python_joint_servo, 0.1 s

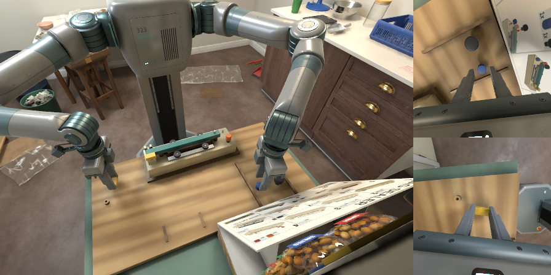R joints 76 57 -85 121 -101 88 -13, 506 -298 48, 0 0 -100, -97 23 0, 34. L joints 96 27 -111 80 99 -73 -57, 702 182 64, 0 0 -100, 96 -29 0, 40. Torso joints 674. Base. Camera 982 -131 688, -63 25 -73, 36 93 0
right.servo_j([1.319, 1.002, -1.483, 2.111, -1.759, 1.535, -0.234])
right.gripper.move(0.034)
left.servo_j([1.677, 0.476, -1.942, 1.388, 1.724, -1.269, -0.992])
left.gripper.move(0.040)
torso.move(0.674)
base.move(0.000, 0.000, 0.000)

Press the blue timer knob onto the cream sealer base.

right.servo_j([1.392, 0.979, -1.430, 2.158, -1.664, 1.621, -0.016])
right.gripper.move(0.000)
